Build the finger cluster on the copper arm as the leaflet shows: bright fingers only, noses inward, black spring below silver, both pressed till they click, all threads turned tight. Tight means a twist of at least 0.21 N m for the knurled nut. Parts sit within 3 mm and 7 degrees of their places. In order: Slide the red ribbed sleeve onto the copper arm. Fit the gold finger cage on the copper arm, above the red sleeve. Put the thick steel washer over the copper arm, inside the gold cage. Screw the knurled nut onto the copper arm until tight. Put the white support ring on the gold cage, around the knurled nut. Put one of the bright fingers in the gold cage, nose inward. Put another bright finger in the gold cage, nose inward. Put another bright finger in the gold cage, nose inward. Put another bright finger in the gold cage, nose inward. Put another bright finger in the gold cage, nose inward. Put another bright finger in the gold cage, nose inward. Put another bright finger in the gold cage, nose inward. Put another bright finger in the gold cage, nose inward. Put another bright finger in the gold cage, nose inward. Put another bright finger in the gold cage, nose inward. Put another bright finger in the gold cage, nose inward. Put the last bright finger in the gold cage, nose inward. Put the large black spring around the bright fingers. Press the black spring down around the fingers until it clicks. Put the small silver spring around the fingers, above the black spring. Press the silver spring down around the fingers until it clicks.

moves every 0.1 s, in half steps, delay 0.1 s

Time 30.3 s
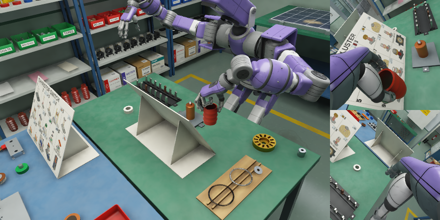C535 R445612599500600500442500418096t515488623i521606624m504606625r487607622e499614655 L533648463500600499594500466051t515487624i524421625m506422625r489458556e624625453

L456492618e438492502
L457494617e434490504
L460498612
L466514599
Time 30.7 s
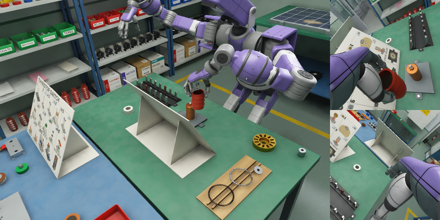C535 R445613599500600500442500418096t515488623i521606624m504606625r487607622e498614654 L524647489500600499594500466051t515487624i524421625m506422625r489457556e611623454

L472532577
L485542544
L494542517
L501526503
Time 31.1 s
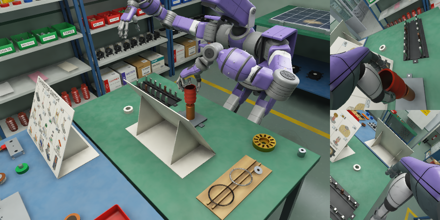C535 R445612599500600500442500418096t515488623i521606624m504606625r487607622e498614654 L518654506500600500594500466051t515487624i524421625m506422625r489457556e599626456

hold
hold
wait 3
L499500497
hold
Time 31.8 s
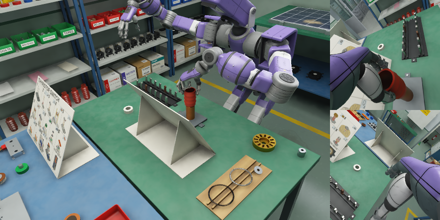C535 R445612599500600500442500418096t515488623i521606624m504606625r487607622e498614654 L518656507500600500594500466051t515487624i524421625m506422625r489457556e599627456

hold
hold
L500500500503500499500
L500502500
L500506500
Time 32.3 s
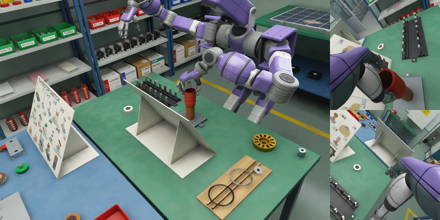C535 R445612599500600500442500418096t515488623i521606624m504606625r487607622e498614654 L518656506500600501594500466051t515487624i524421625m506422625r489457556e600627456

L502508501
L502508501
L500510500
L500510500
